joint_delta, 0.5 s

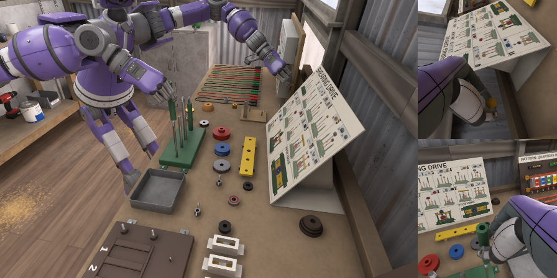R joints 118 72 -76 120 -101 55 -108, 523 -182 242, 8 57 -82, 99 -14 0, 6, tips 15 31 125, 16 59 124, 6 45 62, -10 43 56. L joints 144 57 -136 90 56 -11 -2, 678 331 150, 64 34 -69, -55 83 -11, 7, tips 15 -31 124, 15 -61 125, 7 -45 63, -10 -43 56. Torso joints 404. Base. Camera 970 -607 529, -49 66 -58, 81 59 0

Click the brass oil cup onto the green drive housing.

R498496499494504503498494t501510497i501491497m500500500r500500500 L501503506500516495489493t501489497i502511497m500500500r500500500 B500500500
